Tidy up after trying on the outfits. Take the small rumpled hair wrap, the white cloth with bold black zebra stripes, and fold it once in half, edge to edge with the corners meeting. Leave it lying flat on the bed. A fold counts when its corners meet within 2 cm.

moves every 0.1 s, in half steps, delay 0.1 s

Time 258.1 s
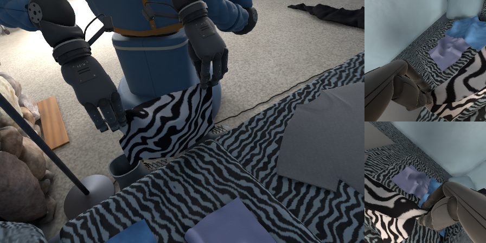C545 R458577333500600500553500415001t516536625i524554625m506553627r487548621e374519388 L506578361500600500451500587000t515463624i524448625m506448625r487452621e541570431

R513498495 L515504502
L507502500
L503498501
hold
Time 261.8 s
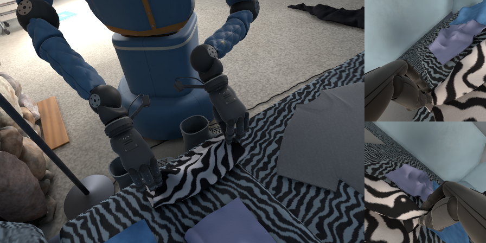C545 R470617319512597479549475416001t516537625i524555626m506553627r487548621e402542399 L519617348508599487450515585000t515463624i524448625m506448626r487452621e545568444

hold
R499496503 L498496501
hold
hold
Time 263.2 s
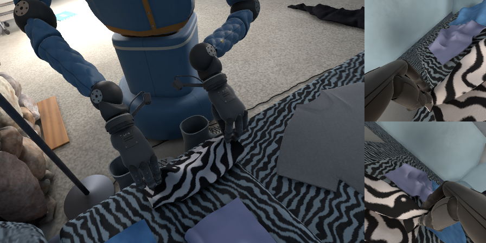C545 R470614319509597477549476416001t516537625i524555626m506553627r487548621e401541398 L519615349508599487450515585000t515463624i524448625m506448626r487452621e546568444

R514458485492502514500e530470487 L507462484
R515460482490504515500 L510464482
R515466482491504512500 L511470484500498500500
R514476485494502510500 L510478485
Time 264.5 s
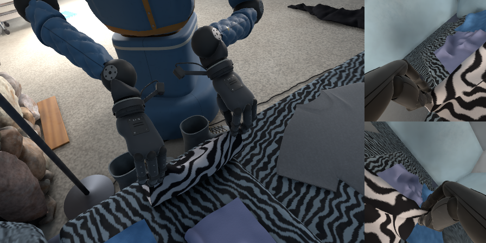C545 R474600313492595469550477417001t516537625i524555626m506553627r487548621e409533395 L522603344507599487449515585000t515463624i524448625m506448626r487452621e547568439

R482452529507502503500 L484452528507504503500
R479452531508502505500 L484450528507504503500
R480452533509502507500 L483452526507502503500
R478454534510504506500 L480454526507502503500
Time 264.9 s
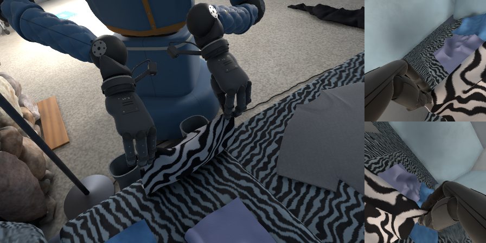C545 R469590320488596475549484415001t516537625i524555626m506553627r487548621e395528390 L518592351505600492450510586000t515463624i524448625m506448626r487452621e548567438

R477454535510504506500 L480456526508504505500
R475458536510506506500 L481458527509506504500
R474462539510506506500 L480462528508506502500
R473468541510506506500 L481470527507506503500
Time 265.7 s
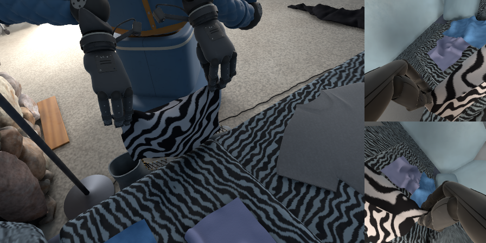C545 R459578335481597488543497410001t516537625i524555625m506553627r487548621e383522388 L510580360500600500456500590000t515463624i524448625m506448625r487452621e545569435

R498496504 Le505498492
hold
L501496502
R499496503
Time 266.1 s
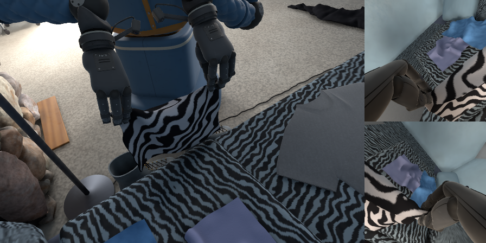C545 R458578336480597489543498410001t516537625i524555625m506553627r487548621e382522388 L510580360500600500457500590000t515463624i524448625m506448625r487452621e546568435

hold
hold
hold
hold
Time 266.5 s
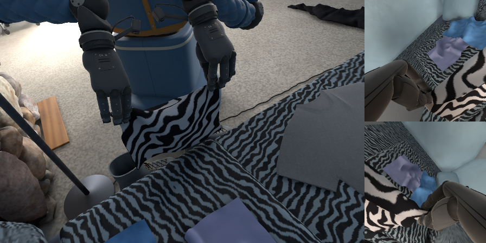C545 R459577336480597489543498410001t516537625i524555625m506553627r487548621e382522388 L510580360500600500457500590000t515463624i524448625m506448625r487452621e546568435

hold
hold
hold
hold
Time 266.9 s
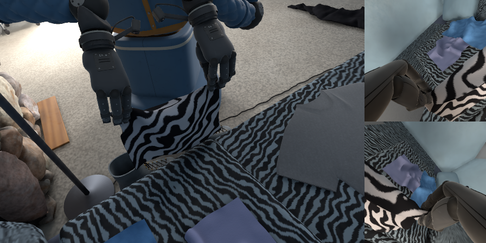C545 R458577336480597489543498410001t516537625i524555625m506553627r487548621e382522388 L510580360500600500457500590000t515463624i524448625m506448625r487452621e546568435

hold
hold
hold
hold
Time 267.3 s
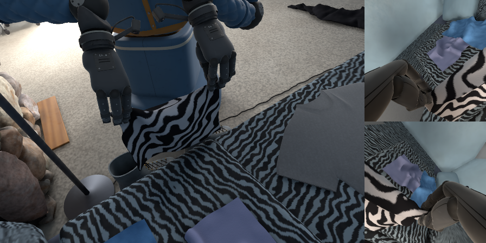C545 R458577336480597489543498410001t516537625i524555625m506553627r487548621e382522388 L510580360500600500457500590000t515463624i524448625m506448625r487452621e546568435

hold
hold
hold
hold
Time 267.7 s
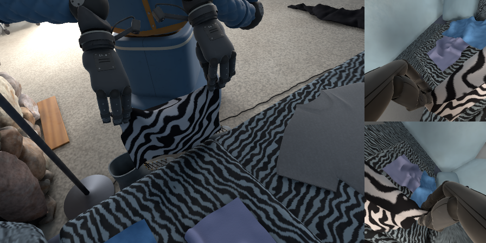C545 R458577336480597489543498410001t516537625i524555625m506553627r487548621e382522388 L510580360500600500457500590000t515463624i524448625m506448625r487452621e546568435

hold
hold
hold
hold
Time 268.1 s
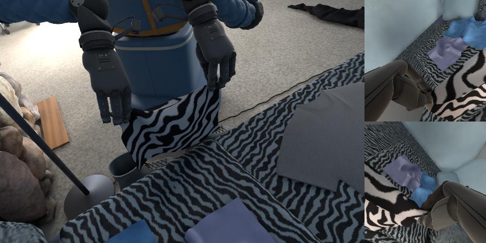C545 R458577336480597489543498410001t516537625i524555625m506553627r487548621e382522388 L510580360500600500457500590000t515463624i524448625m506448625r487452621e546568435

hold
hold
hold
hold
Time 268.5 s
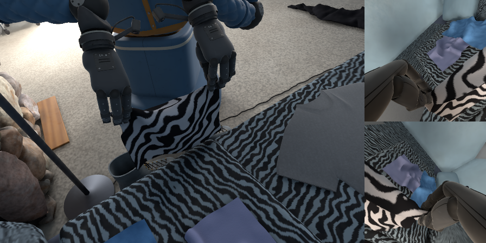C545 R458577336480597489543498410001t516537625i524555625m506553627r487548621e382522388 L510580360500600500457500590000t515463624i524448625m506448625r487452621e546568435

R502502492 L503500493
R508508482497500499500 L507506484497500499500
R513520476495500496500 L514518477493500497500
R513532471493498492500 L517530474492500495500
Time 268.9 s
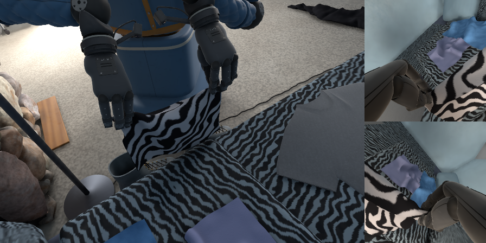C545 R460580332482597487543496410001t516537625i524555625m506553627r487548621e385523388 L512582357501600498457502590000t515463624i524448625m506448625r487452621e547568435

R515540470491498489500 L517538474493498497500
R516542472490498487500 L515540475492498498500
R519542473489496486500 L516540476491496496500
R518540471489494486500 L516540479492494495500
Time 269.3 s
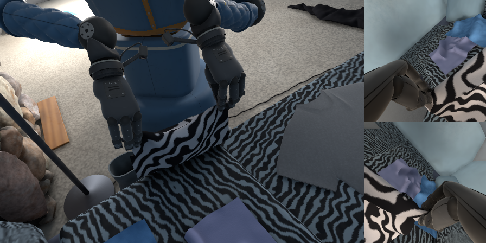C545 R464589326489598482544488411001t516537625i524555626m506553627r487548621e388527390 L516590351503600493456507589000t515463624i524448625m506448626r487452621e548567437

R518540468492492486500 L516538479493494497500
R520538467494490485500 L516534479493494497500
R522536466495488484500 L517534481493492497500e495502496
R522534466498490485500 L513532483493492497500e494502494
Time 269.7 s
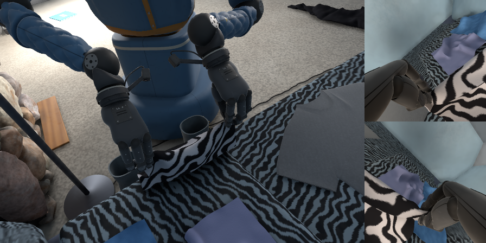C545 R469598319501597477548479415001t516537625i524555626m506553627r487548621e393532392 L519599346507599489451513586000t515463624i524448625m506448626r487452621e547568439

R520532472498492489500 L512530486496494498500
R518530480499494491500 L508528490497496499500
R512526486499496494500 L506526494
R502522499 L502526503
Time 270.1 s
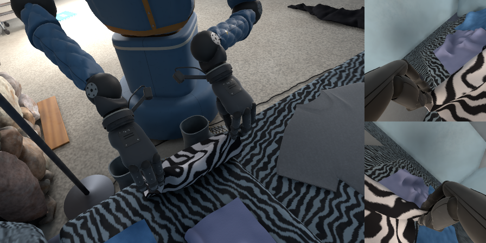C545 R474607312510597477551475418001t516537625i524555626m506553627r487548621e407534395 L522607343508599487448515584000t515463624i524448625m506447626r487452621e546568439

R495522512500500500500 L499526510500500500500
R492526518502502503500e516524519 L495526512501500502500
R487526529500504507500e483532515 L491526517503502501500
R479524538497506511500e452530505 L487524524503504501500
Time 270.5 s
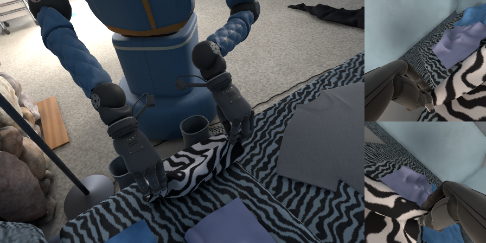C545 R473614315507597477551477417001t516537625i524555626m506553627r487548621e412538399 L521615345507599488448514584000t515463624i524448625m506448626r487452621e545569441

R479514538497506511500e455510494 L485518525
R484510535497506511500e471484482 L487512524501504502500
R487506524498504508500e487478482 L491506517
R491502512e499490494 L497500507
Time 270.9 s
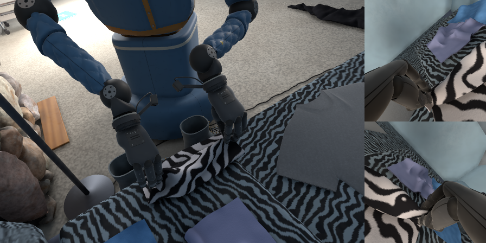C545 R469617322498597474550479416001t516537625i524555626m506553627r487548621e404537396 L519618350506599489450513586000t515463624i524448625m506448626r487452621e544568445

Re504498500
hold
hold
hold
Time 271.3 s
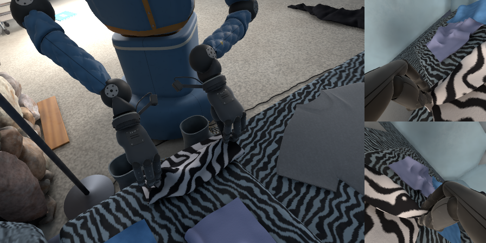C545 R469618322498597475549479416001t516537625i524555626m506553627r487548621e403537396 L518618350506599489450513586000t515463624i524448625m506448626r487452621e544568445

hold
R501492497502500496500 L507490491496498498500
R504488491505498492500 L512482481495494496500
R507488489505498492500e517502506 L514482473495494496500
R509490488504498491500 L517486469493496497500
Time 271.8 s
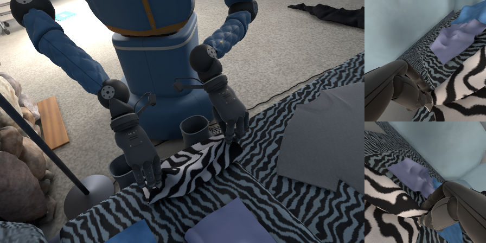C545 R470616320502598478549480415001t516537625i524555626m506553627r487548621e405536396 L521616346509599486448516584000t515463624i524448625m506447626r487452621e544569443

R507496489504498491500 L519492470
R505496488505498492500 L518498471496500498500
R502506496503498493500 L509510483
R495514508501500495500 L500520500
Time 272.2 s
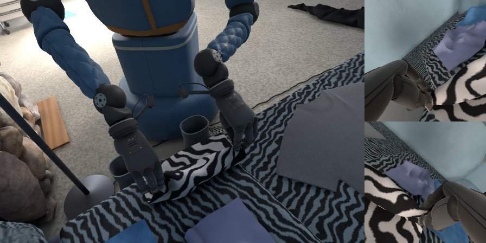C545 R472617317508598481549480415001t516537625i524555626m506553627r487548621e410536397 L524616340510598484448519583000t515463624i524448625m506447626r487452621e544569439

R491516520502502499500e492520510 L491518517501504502500e503500505
R486508523499504505500 L484510528504506502500e507496512
R486502527498504508500 L481504535504506502500e505496516
R487498524496504509500 L481502535507504503500
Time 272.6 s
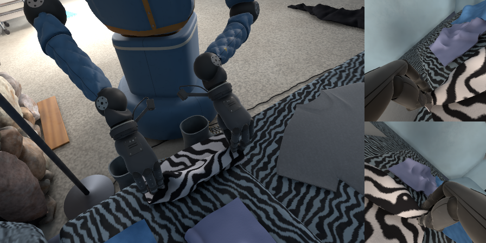C545 R470620320506598481548480415001t516537625i524555626m506553627r487548621e409539399 L522620344509599485450517585000t515463624i524448625m506448626r487452621e544569441

R490500522499506510500 L485500530507504503500
R491500520501504509500 L487500524504502502500
R494498513499502505500 L492498514503502501500
hold
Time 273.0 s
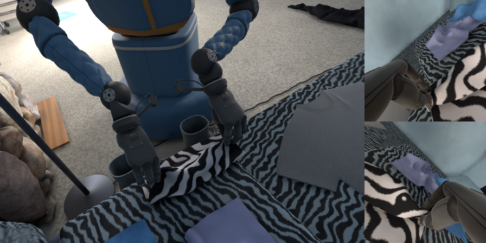C545 R467621324499598480547483413001t516537625i524555626m506553627r487548621e403541399 L518621351506599489452513587000t515463624i524448625m506448626r487452621e545568445

L501498502500500500500
hold
hold
hold
hold
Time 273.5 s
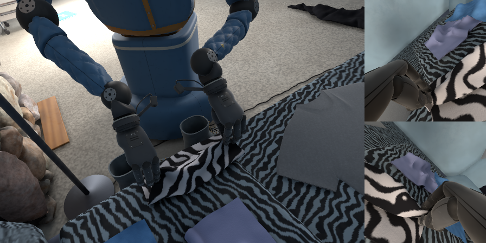C545 R467621324499598480546483413001t516537625i524555626m506553627r487548621e403541399 L519621351506599489452512587000t515463624i524448625m506448626r487452621e545568445

hold
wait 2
R500496507501500497500e497496495 L499494503510500506500
R497496511500500496500e490492492 L499492505521502511500
R496496509500498496500e490488492 L500492507524502513500
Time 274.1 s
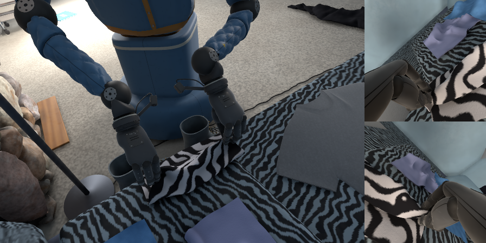C545 R467621325500598480546482413001t516537625i524555626m506553627r487548621e402540398 L518621351503600495452506587000t515463624i524448625m506448626r487452621e545568444

R496498509500498496500e495486491 L500492507522502513500
R495498508501500497500e499492494 L499494505513502506500
Re502498499 L499494503
R499496503
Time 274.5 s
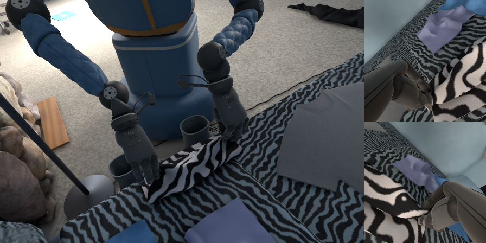C545 R467621326503598480546481413001t516537625i524555626m506553627r487548621e400538396 L518620353496600508453492588000t515463624i524448625m506448625r487452621e548567440

L500496500500500500500
hold
Ri498478490m500485492
Rt504528487i499486493m500492494r500505501 Lt505474488i499515493m500506496r500495501
Rt502506496i500503499m500506497r499514501 Lt503495497i500495500m500493499r499490501
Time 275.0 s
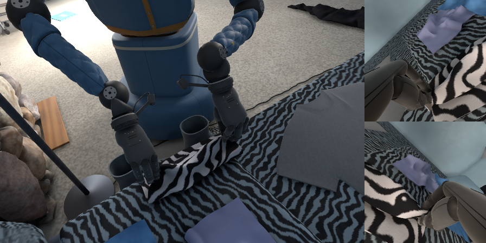C545 R467621326503598480546481413001t516537625i524555626m506553627r487548621e400538396 L518620353496600508453491588000t515463624i524448625m506448625r487452621e548567440

Rt501488499i501514499m500516498r498517501 Lt502512499i501484500m500484499r498481501
Rt501484500i501516500m500515499r498518500 Lt503516500i502482499r498480501
Rt500483501i501513500m500512500 Lt501516501i502484499m500487500r499487499
Rt500493500i500505500m500505500 Lt500507500i501493499m500494500
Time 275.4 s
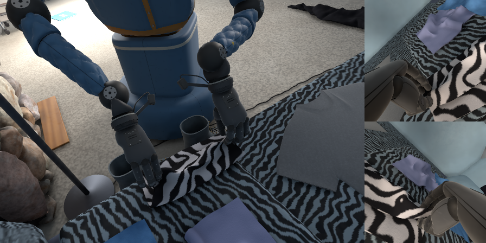C545 R467621326503598480546481413022t517529623i525567625m506567625r486565622e400538396 L518620353496600508453491588020t517471623i525435625m506434624r486434622e548567440

Rt500499500m500501500 Li500499500
R498496504i500499500
R490494515502500499500 L499486503
R481492527504500500500e466490490 L499472503497500499500i500501500
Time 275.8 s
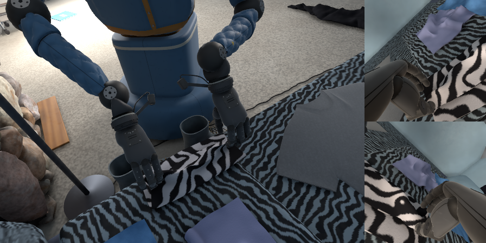C545 R467621327503598480546481413033t517522624i526572625m506571624r485571621e398538396 L518620353496600508453491588033t517478623i526428625m506429624r485429621e548567440

R474480534509500499500e451484487 L501458502495500499500
R470466536514500501500e438486490 L501452502493500497500
R471450529515498502500e440486494 L500452504
R475440520515498502500e450484495 L499454505496500498500
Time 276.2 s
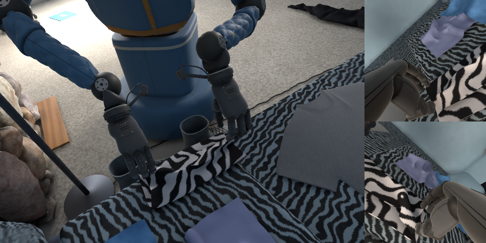C545 R461616334502599488546488412032t517522624i526571625m506571624r485571621e385534393 L518611353498600504453495588033t517478623i526429625m506429624r485429621e550566441

R478432511514500501500e462472490 L498454508496500498500
R482436509513500502500e472462484 L496456509496500498500
R486444504509500504500e481464483 L498462508496500498500
R489456502507500503500e488472488 L499470505496500498500
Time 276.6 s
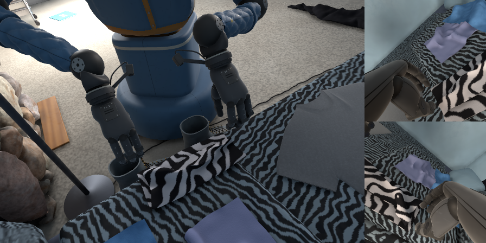C545 R457604336501600497547496412032t517522624i526571625m506571624r485571621e378529392 L518603354499600501453498588033t517478623i526429625m506429624r485429621e550566441

R496472500 L498480504
R498488501502500499500
hold
hold
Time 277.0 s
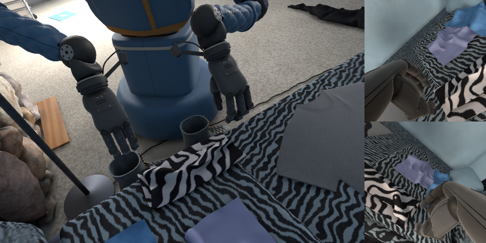C545 R456598337500600500547500412032t517522624i526571625m506571624r485571621e376525390 L518599355500600500453500588033t517478623i526429625m506429624r485429621e551566441

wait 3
R500498500
hold
hold
R498496501 L498518497t500503500i500497500m500497500r500496500
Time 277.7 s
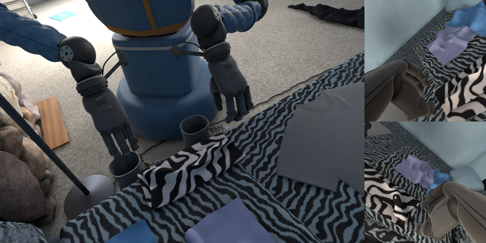C545 R456599336500600500547500412032t517522624i526571625m506571624r485571621e376525390 L518599355500600500453500588033t517478623i526429625m506429624r485429621e551566441

L496540489
L495554484i500497500
L495562484
L495566484e485508490
